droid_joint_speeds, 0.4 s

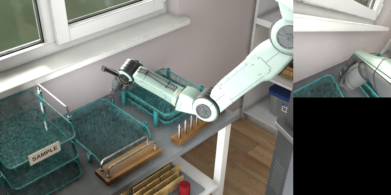R joints -39 29 73 -27 -68 79, 694 401 81, 21 38 -90, 88 -48 0, 1, tips 19 42 149, 21 69 150, 8 54 75, -13 51 67. Torso joints 593. Base. Camera -743 680 1032, 79 -24 -56, -31 -95 -3

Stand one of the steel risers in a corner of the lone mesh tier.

[0.00, 0.00, -0.01, 0.00, 0.00, 0.00, 0.97, -0.003, -0.024, 0.005, -0.003, 0.022, 0.006, 0.000, 0.000, 0.000, 0.000, 0.000, 0.000, 0.000, 0.000, 0.000, 0.000]
